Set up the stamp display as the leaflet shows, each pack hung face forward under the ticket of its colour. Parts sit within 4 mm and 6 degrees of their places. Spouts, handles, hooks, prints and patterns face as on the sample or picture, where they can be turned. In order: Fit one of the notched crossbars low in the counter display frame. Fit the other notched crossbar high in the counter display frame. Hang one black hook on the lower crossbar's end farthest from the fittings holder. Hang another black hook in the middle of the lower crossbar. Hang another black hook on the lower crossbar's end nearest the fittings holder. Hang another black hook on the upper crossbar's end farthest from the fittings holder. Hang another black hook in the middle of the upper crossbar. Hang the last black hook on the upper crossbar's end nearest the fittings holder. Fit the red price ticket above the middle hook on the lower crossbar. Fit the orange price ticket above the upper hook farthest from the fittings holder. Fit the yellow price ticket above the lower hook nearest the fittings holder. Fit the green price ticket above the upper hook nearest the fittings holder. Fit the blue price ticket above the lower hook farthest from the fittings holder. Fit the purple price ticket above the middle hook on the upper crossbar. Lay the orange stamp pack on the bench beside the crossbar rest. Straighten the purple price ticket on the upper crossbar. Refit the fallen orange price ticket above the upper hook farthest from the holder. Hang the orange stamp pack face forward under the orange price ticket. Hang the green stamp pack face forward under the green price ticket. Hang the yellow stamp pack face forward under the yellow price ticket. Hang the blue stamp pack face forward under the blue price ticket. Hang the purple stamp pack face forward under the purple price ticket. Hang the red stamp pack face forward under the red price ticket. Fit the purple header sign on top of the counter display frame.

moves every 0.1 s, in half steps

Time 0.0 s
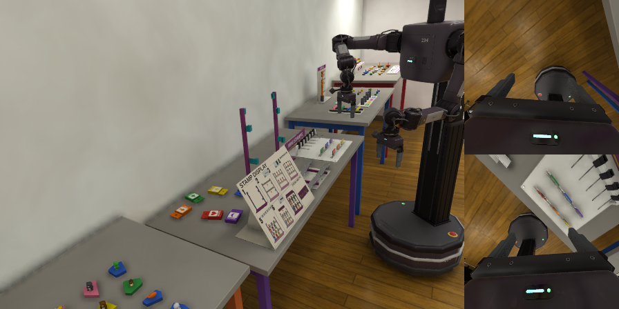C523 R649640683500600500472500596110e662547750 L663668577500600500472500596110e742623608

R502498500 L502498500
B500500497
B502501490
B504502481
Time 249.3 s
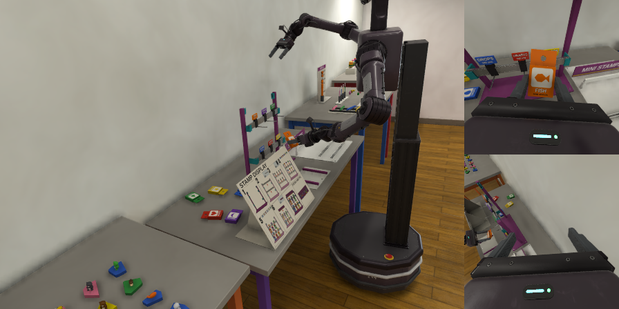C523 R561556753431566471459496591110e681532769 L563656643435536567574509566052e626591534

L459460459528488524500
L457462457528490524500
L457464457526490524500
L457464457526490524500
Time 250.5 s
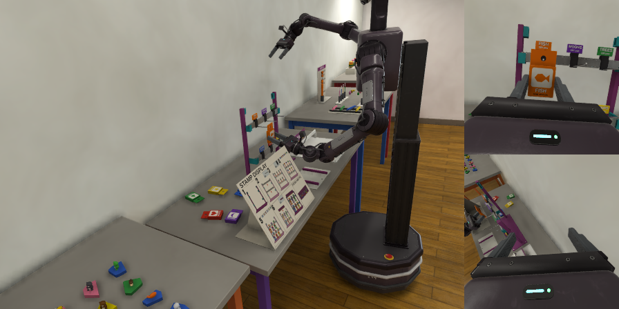C523 R560557753431566471459496591110e681532769 L533636622422466553557500582052e630607548

hold
hold
L502498498
hold
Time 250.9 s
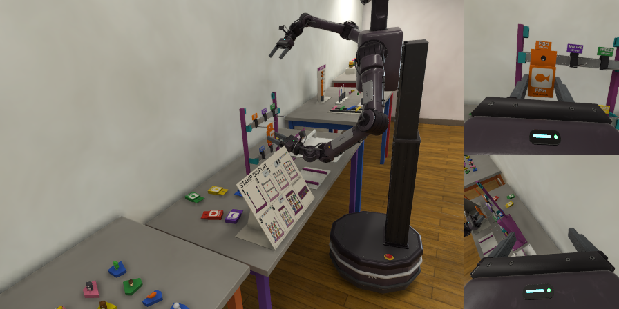C523 R561556753431566471459496591110e681532769 L533636622422466553556500583052e630607548

L498502502
L494508506498500498500
L487510509
L479508514
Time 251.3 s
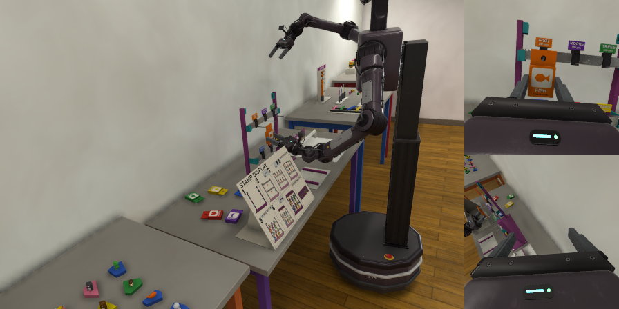C523 R560556753431566471459496591110e681532769 L532637623422468553557500582052e629608549

L475504518
L475500518
L479502516
L483504513
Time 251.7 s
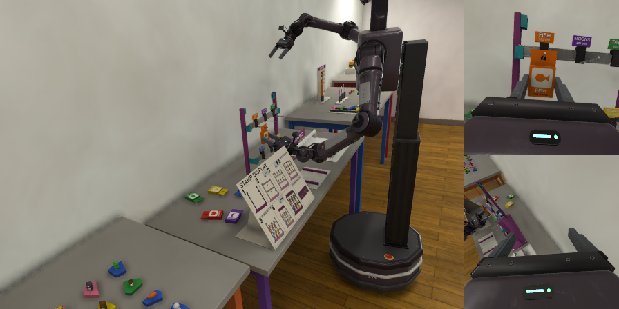C523 R560556753431566471459496591110e681532769 L525638627422467553556500583052e626610554

L489504507
L496502502500500498500
hold
hold
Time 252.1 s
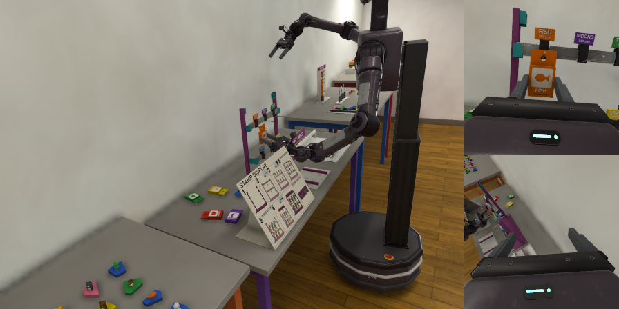C523 R561556753431566471459496591110e681532769 L524638628422467553557499582052e625611556

hold
hold
hold
L502502498498500500522
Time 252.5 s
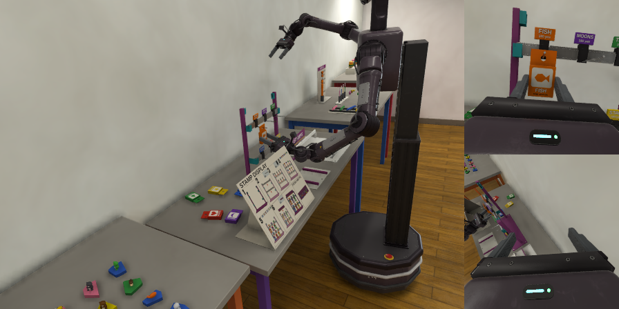C523 R561556753431566471459496591110e681532769 L524638628422467553557499582052e625611556

hold
hold
hold
hold
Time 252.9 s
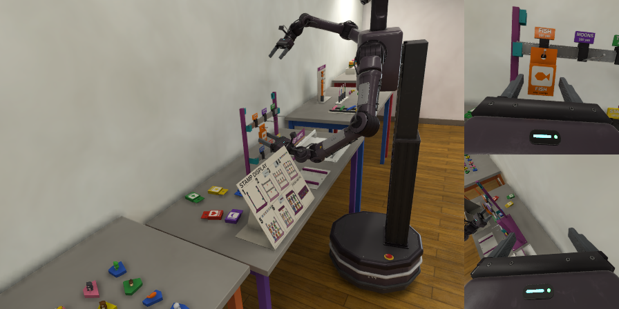C523 R560556753431566471459496591110e681532769 L524639628422468554557500582074e625611555

L502498498
hold
hold
hold
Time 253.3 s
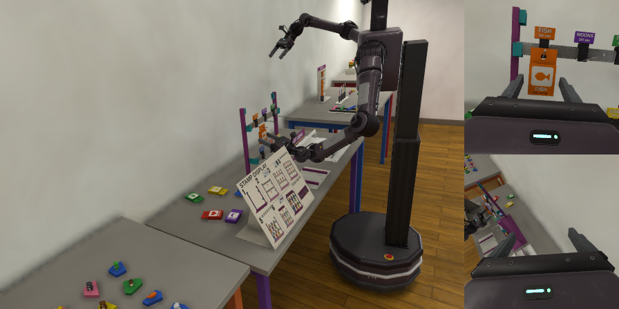C523 R561556753431566471459496591110e681532769 L524639628422468554557500582074e625611555

R494512500504510504464 L525508482
R488524503507518511500 L547516467
R486532503509524515500 L549508466502496498500
R484532503511528515500 L536488471502492496500
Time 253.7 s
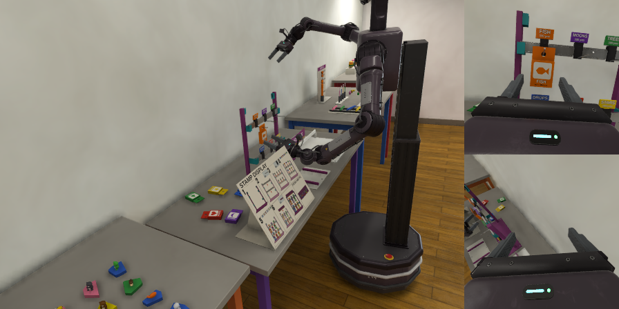C523 R558560754425564480468491594110e684535770 L530641624422468553556500583074e630610552

R482536505511528515500 L516460479501484492500
R481536507511528517500 L499434488501478488500
R481538507511528517500 L486416493501476486500e495470465
R483536507511528517500 L480406496501476490500e486474473
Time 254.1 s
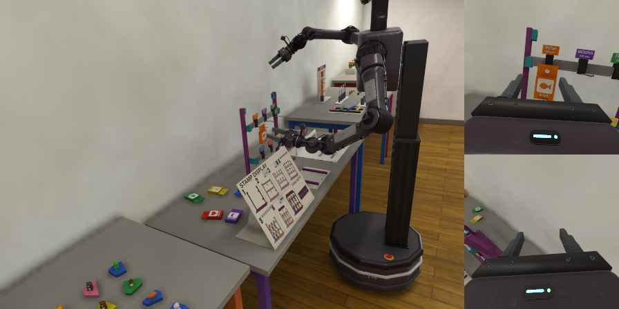C523 R553569755416554505493480598074e684539771 L531628620412475540542495590074e632604543

R486532505511528517500 L476402498500484496500e481476481
R486534505511528517500 L472400498498494504500e475472482
R486534505511528517500 L470402498495504514500e467466479
R486534505511530515500 L466400495494510520500e461460479
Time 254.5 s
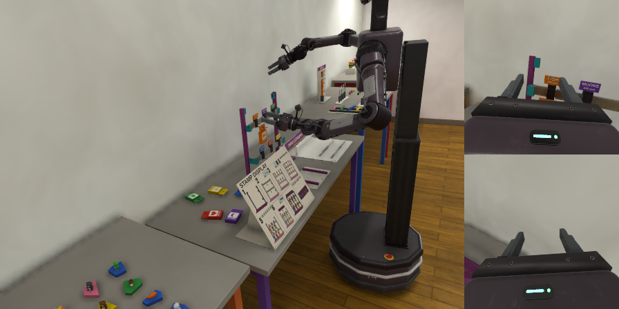C523 R550576756413543525514473595074e680542771 L526609620409475534536496593074e627597538

R486532505511530515500 L464402493492510521500e461456479
R486532505511528515500 L465402489490508521500
R490530505511524515500 L467404485489500517500
R496522504509520513500 L469402482487492513500
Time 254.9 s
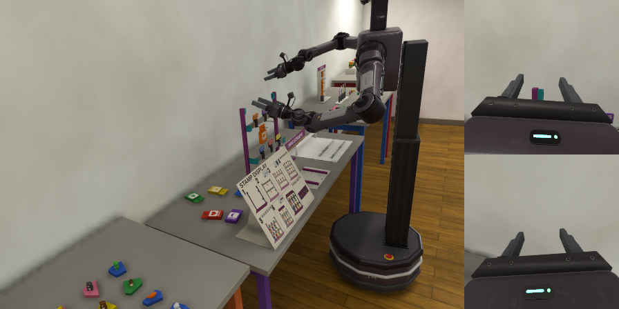C523 R546585758417529548539469586074e670546769 L517586618416464541541510591074e619586534

R500512502 L472404478487484511500
L474408476487478509500
L480422478488478505500
L485442483490480503500
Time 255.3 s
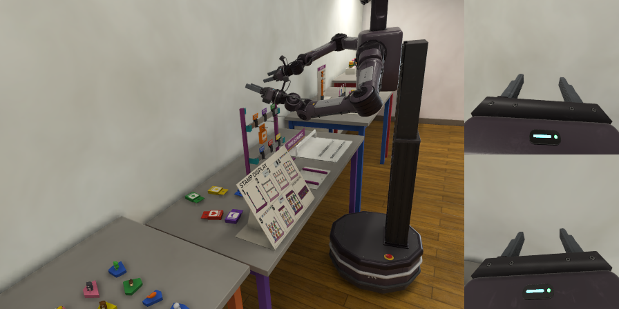C523 R545587758419526552544468584074e667547768 L510566613414462533527521594074e615579531

L493468487
hold
L502498498
R504498500
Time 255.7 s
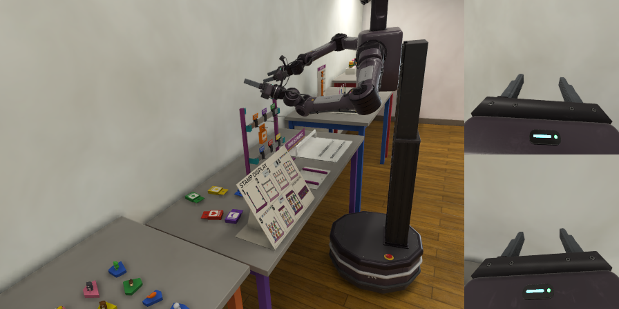C523 R545587758419526552544468584074e667547768 L509563611412462530522523595074e614578531

hold
hold
L506498502
L506496502
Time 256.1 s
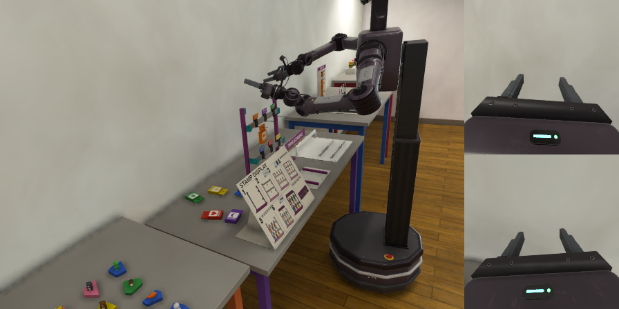C523 R545587758419526552544468584074e667547768 L509563612412462530522523595074e614578531

hold
hold
hold
B501501501
B504506505
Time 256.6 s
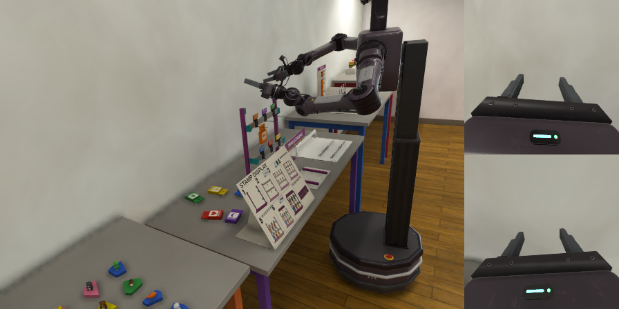C523 R545586758419526552544468584074e667547768 L509562611412462530522523595074e614578531

B507512510
B511518514
B515524519
B519530524
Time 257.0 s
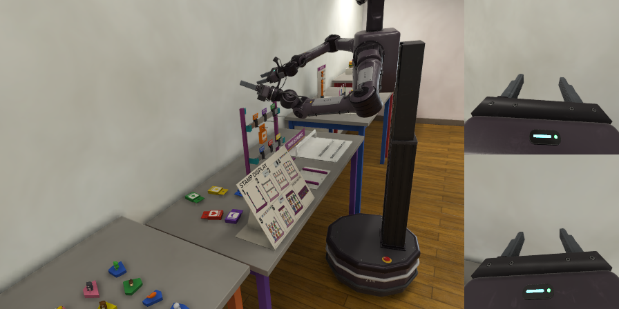C523 R534587748417526549540468586074e654547763 L504562600411462526518524596074e612578524

B522536529
B524540533
B526545536
B529548539
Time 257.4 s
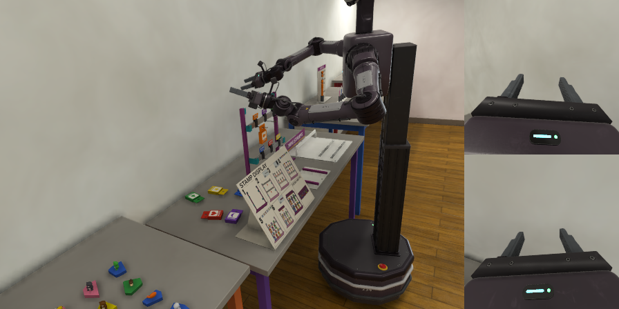C523 R503587716412526539530468590074e626547747 L490562566409462516507523597074e607578505

B531552542
B532555544
B534558546
B535560548
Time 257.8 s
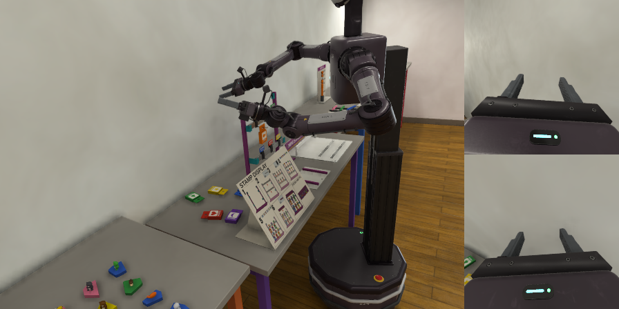C523 R471587673407526526517468593074e589547722 L478562523407462503494523597074e603578479

B535561549
B535561549
B535561549
B535560548
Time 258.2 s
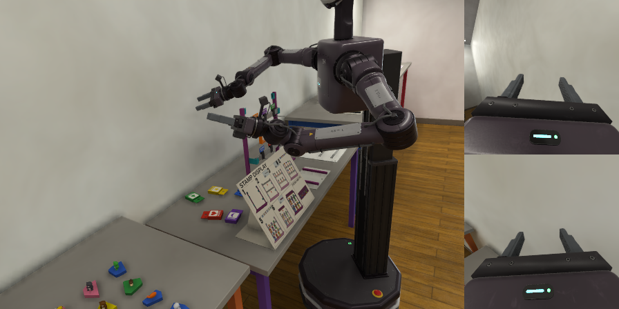C523 R443587621404526512503468595074e553547688 L473562474408462489479523595074e603578450

B534559547
B533556545
B532553543
B530550540
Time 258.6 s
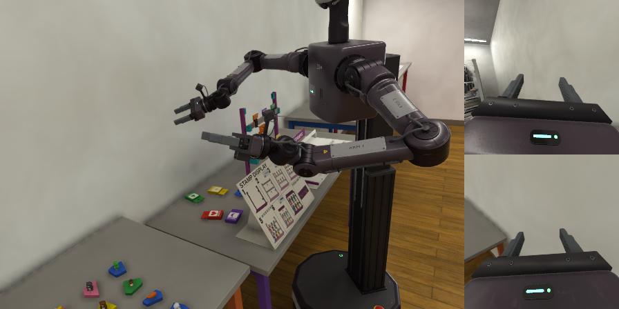C523 R427587577403526500492468594074e524547652 L475563434410462478468523592074e607578423

B527546537
B525542533
B522537530
B519531526
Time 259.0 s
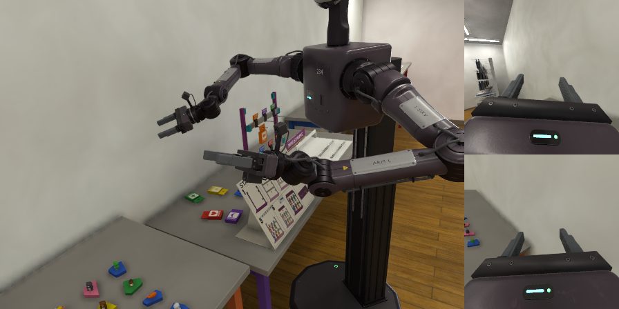C523 R417586537404526490482468593074e506546622 L480563400413462469458523588074e613578403

B516526521
B513520516
B509514511
B505508507
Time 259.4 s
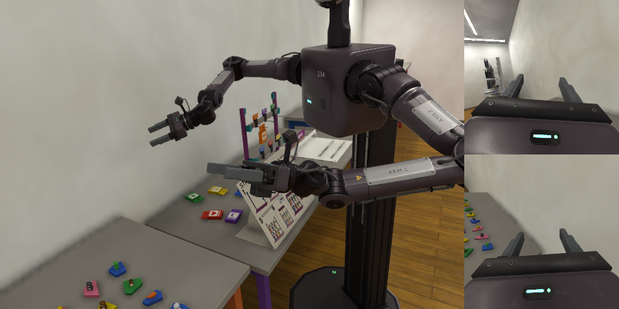C523 R413587516405526485477468592074e498546607 L484563383415462464454523585074e616578394

hold
hold
hold
hold
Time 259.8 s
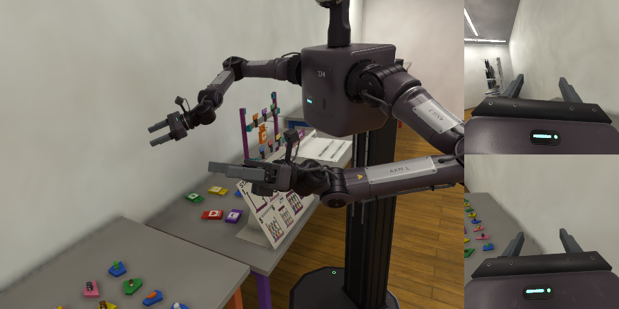C523 R414586516405526485477468592074e497546605 L484562383415462464453523585074e616578393

hold
hold
hold
hold
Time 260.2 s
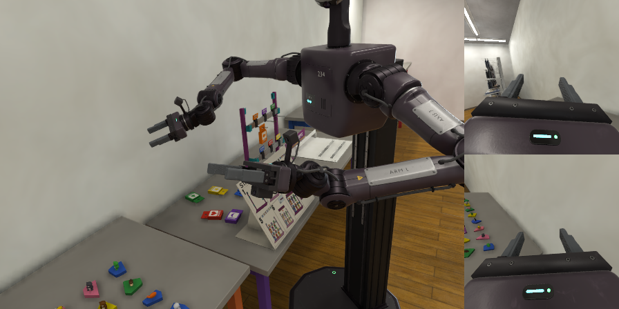C523 R413587515405526485476468592074e497547605 L484563382415462464453523585074e616578393

hold
hold
E495500
E476500
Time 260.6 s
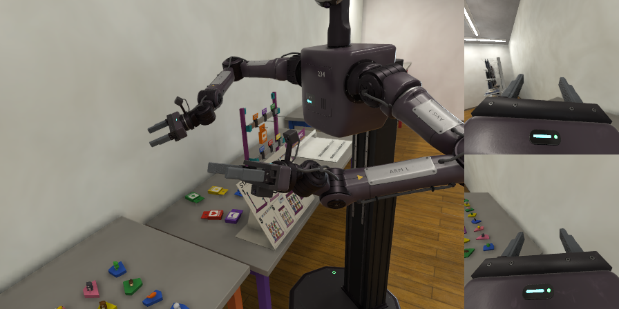C523 R414587516405526485477468592074e497547605 L484562383415462464453523585074e616578393

E446500
E413500
E385500
E368500
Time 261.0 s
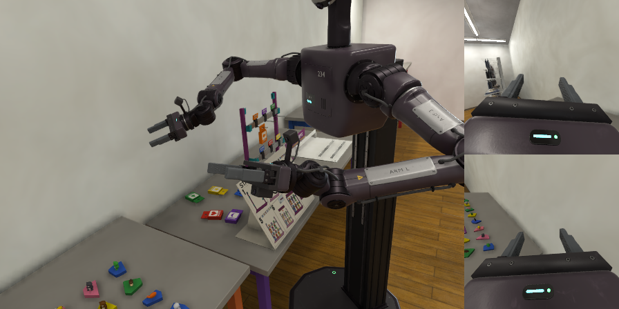C523 R414587516405526485477468592074e497547605 L484562383415462464453523585074e616578393

E364500
E375500
E398500
E432500
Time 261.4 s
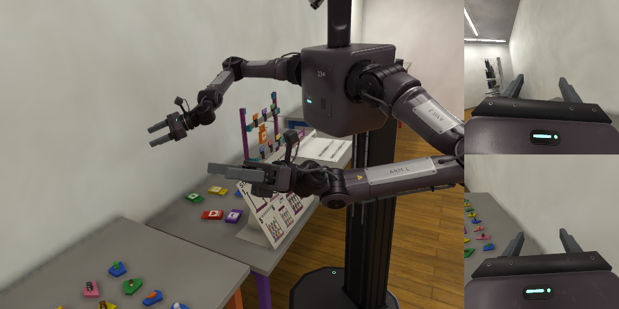C523 R414587516405526485477468592074e497547605 L484562383415462464453523585074e616578393

hold
hold
hold
hold
hold
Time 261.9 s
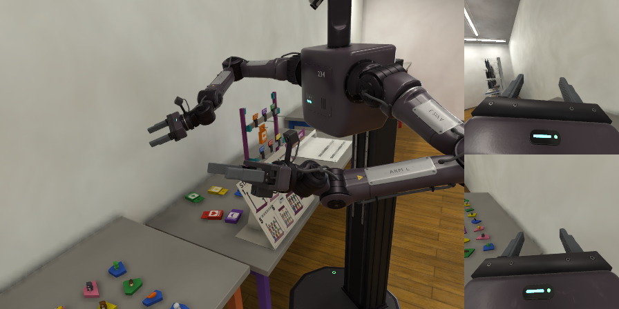C523 R414587516405526485477468592074e497547605 L484562383415462464453523585074e616578393

hold
R503502506500502500500
R510520518497512505500
R516540531496522509500
R520564539496530503500
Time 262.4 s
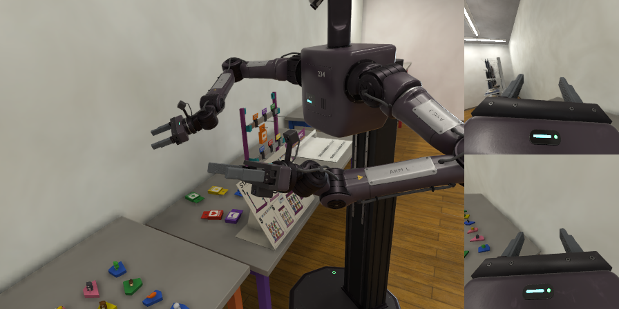C523 R415590518403524490483469593074e497548604 L484562383415462464453523585074e616578393

R521580543499534494500
R518586539499534486500
R513586534500532482500
R512584532502530477500
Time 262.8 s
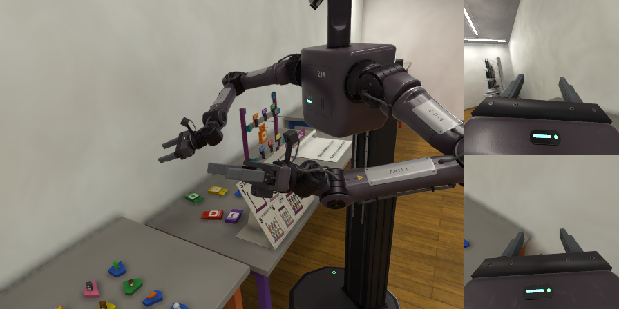C523 R418610527407532517507470595074e496565600 L484562383415462464453523585074e616578393

R513582534499528474500
R512586542495528474500
R512586551491528475500
R514586560487528476500
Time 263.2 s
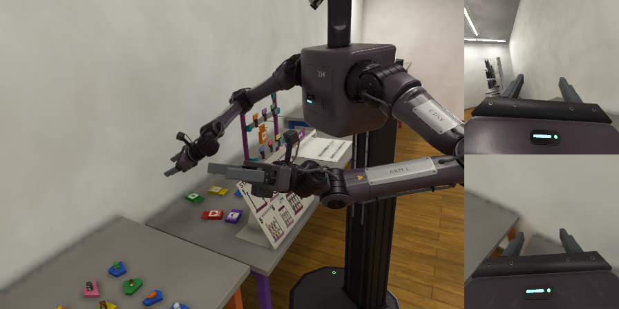C523 R421629536420550534521470593074e503585597 L484562383415462464453523585074e616578393

R515586568486526478500
R514584573482526481500
R513582575480526481500
R513580577478526482500e537538503
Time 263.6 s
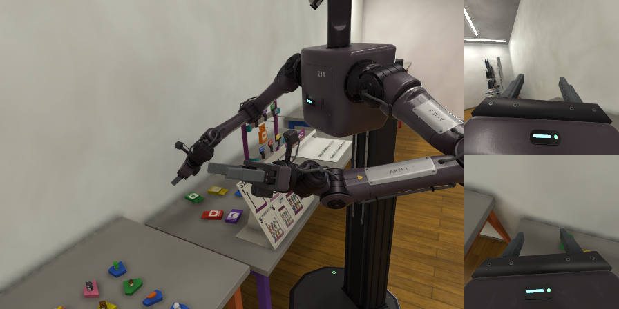C523 R423648551438566541536477591074e513597598 L484562383415462464453523585074e616578393

R513578579479526484500e535532503
R513576579477526486500
R516578580477526486500
R514574583475524487500
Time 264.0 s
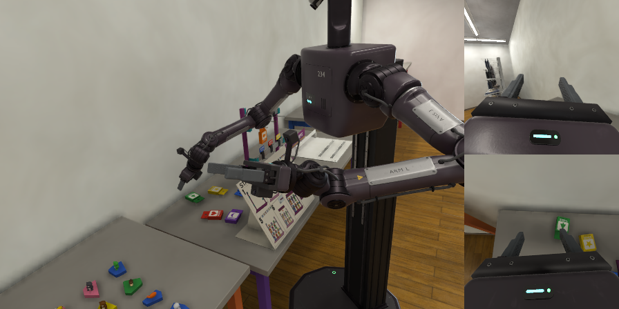C523 R426665569454580539551487585074e522604599 L484562383415462464453523585074e616578393

R514572581475524487500
R512570581475524488500
R513566575478522490500
R510552561482518491500
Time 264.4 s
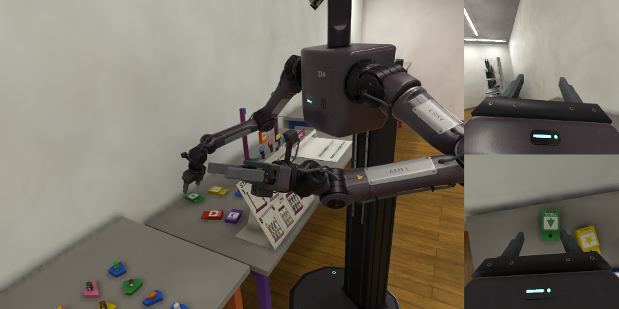C523 R429681586469590530565497576074e526608598 L484562383415462464453523585074e616578393

R508538543487514494500
R505518524493506497500e490494500
hold
hold
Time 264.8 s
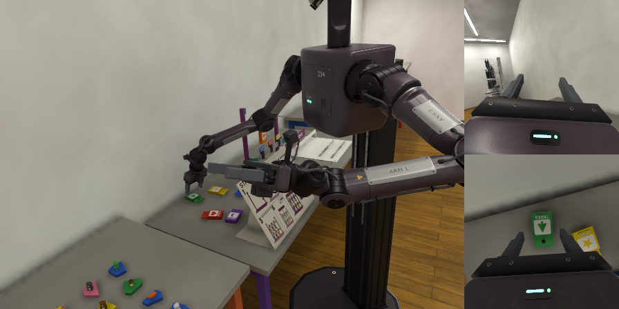C523 R429687592473593526570500572074e525607598 L484562383415462464453523585074e616578393

hold
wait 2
R500498500
hold
R500498500
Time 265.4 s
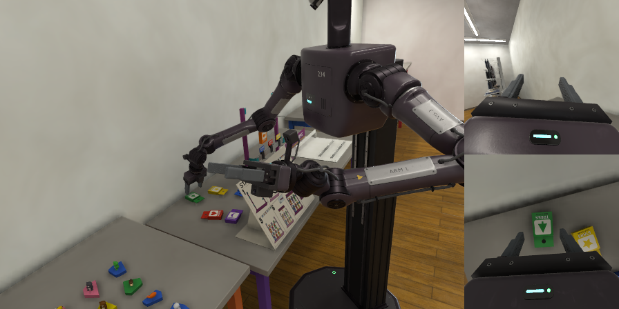C523 R429687592473593526570500572074e525607598 L484562383415462464453523585074e616578393

hold
hold
hold
R500518508498502500500
R495538515
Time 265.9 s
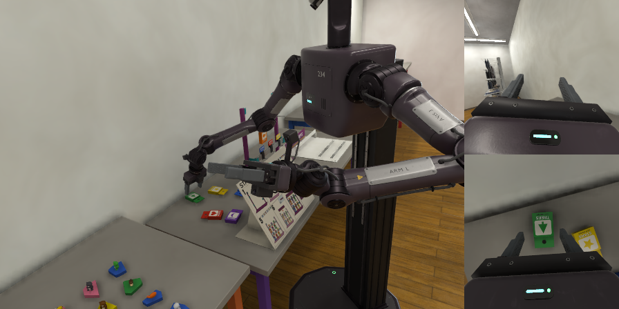C523 R429688592473593526570500572074e525607597 L484562383415462464453523585074e616578393

R493544516
R491538514
R494532511
R495526507
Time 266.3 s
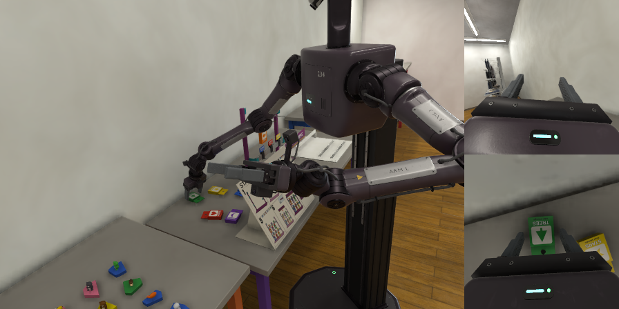C523 R427697595474593526570500571074e520606594 L484562383415462464453523585074e616578393

R497514505
hold
hold
hold
hold
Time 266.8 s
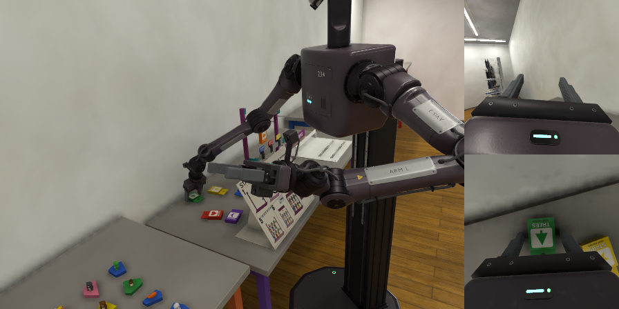C523 R426699596473593526570500571074e519606592 L484562383415462464453523585074e616578393

hold
R502498502500500500477
hold
hold
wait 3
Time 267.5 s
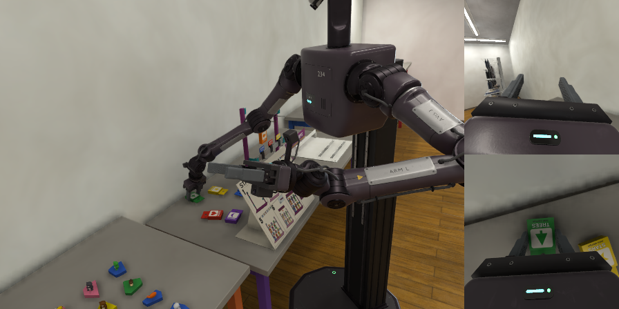C523 R426699596473593526570500571053e519606592 L484562383415462464453523585074e616578393

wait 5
R504498499
hold
hold
hold
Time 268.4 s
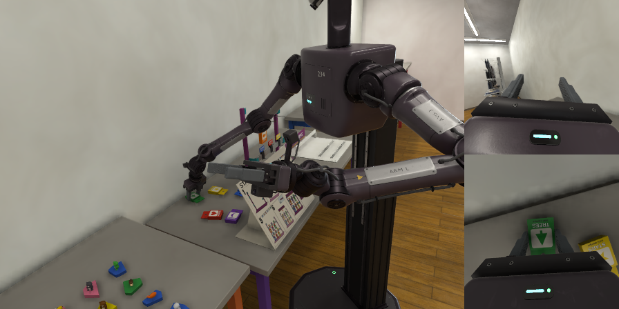C523 R426699596473593526570500571052e519606592 L484562383415462464453523585074e616578393

R502468500
R503438495502496502500
R509420484505488505500
R514414469507480507500
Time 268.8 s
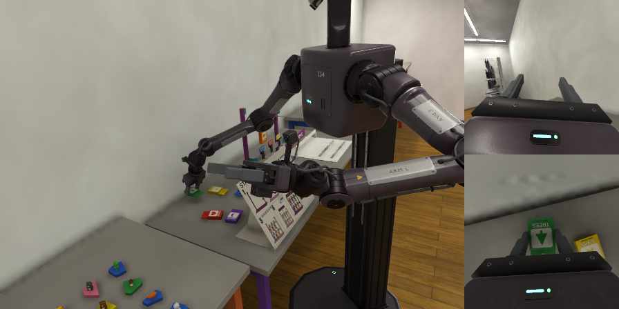C523 R426691595472592526568500573052e524606598 L484562383415462464453523585074e616578393

R517414460512474508500e528494537
R516420456512470508500
R516424456512468508500
R516424456512470510500
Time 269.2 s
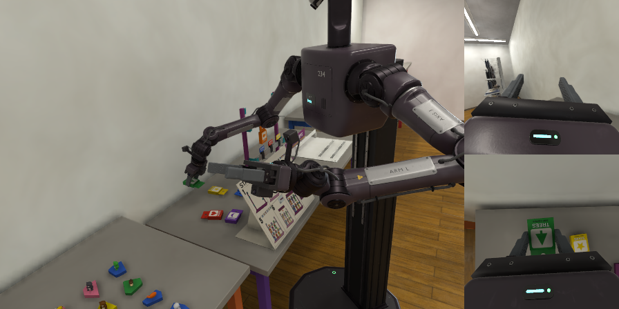C523 R430671585459587527549497587052e531605606 L484562383415462464453523585074e616578393

R516424456512470510500
R516428458512472508500
R515436462510476508500
R512448469507480507500
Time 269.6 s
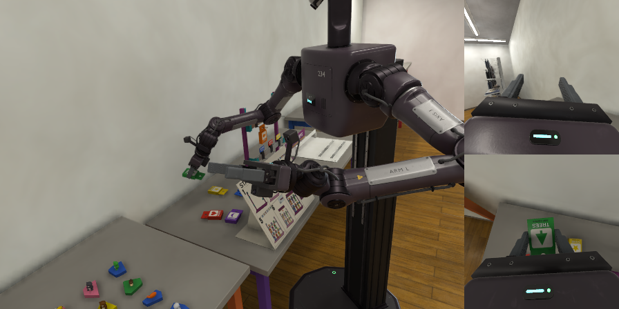C523 R433655575448582524530491595052e534603611 L484562383415462464453523585074e616578393

R507470482505488503500
R503490495
hold
hold
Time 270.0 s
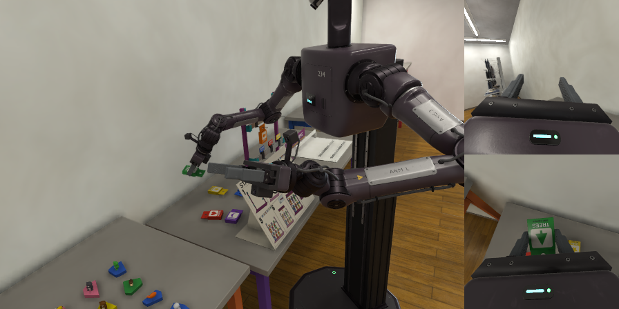C523 R434651573445580523525490596052e534603612 L484562383415462464453523585074e616578393

hold
hold
B500503497
B502511489
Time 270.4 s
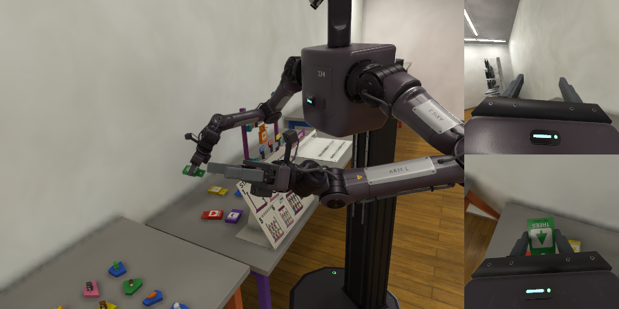C523 R435651574445581523526490596052e534603611 L483562383415462464454523586074e616578393

B504524478
B505536468
B507545459
B509551453
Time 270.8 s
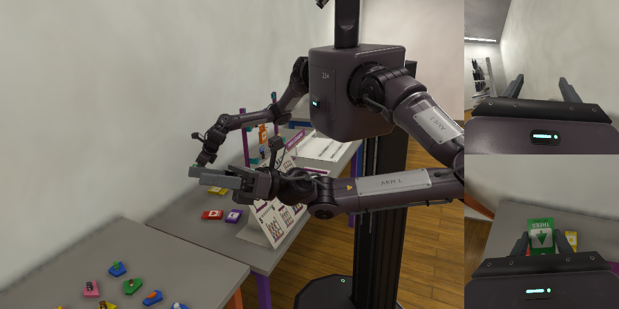C523 R442651574448581528535490593052e545603602 L474562380412462472461523589074e606578377

B509555450
B509555449
B509551451
B508546456
